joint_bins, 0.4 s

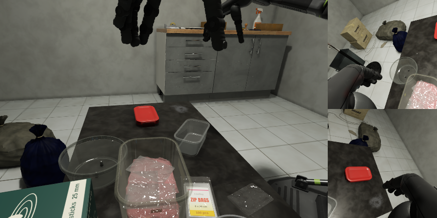R joints 124 14 -83 117 -109 100 -80, 467 29 848, 0 0 -100, 100 0 0, 96, tips 15 -12 123, 21 106 124, 4 106 125, -13 107 122, -28 104 102. L joints 5 70 57 122 82 -100 15, 403 466 864, 0 0 -100, -100 0 0, 96, tips 15 12 123, 21 -106 124, 4 -106 125, -13 -107 122, -28 -104 102. Torso joints 88. Camera 272 701 875, 49 -78 -39, -84 -54 2

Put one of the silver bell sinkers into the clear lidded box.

128 128 128 128 128 128 128 255 128 128 128 128 128 128 128 128 128 128 128 128 128 128 128 128 128 128 128 128 128 128 223 128 128 128 125 128 128 128 164 116 128 162 123 130 147 134 128
